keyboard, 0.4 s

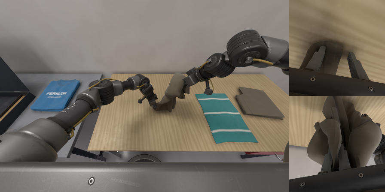R 218 394 396, -29 87 41, -82 0 -58, 9. L 84 672 440, 34 94 6, -18 0 98, 52. Base. Head 0 52. Camera 1497, 0 79 62, 100 0 0

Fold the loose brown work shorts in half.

R> x4 L> f10
